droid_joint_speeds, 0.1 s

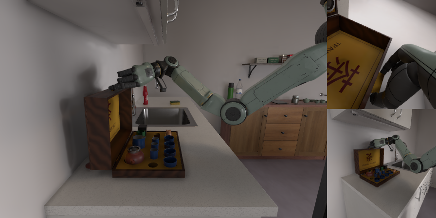R joints 22 41 88 62 -76 -125, 837 -89 287, 96 2 -26, -2 100 0, 32, tips 20 21 149, 20 91 150, 8 53 83, -13 49 74. Torso joints 656. Base. Camera 628 582 354, 3 -97 -23, -100 -3 0

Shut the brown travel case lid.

[0.00, 0.00, 0.00, 0.00, 0.00, 0.00, 0.85, 0.000, 0.000, 0.000, -0.004, -0.010, 0.001, 0.000, 0.000, -0.014, 0.000, 0.005, -0.011, 0.000, 0.000, 0.000, 0.00]
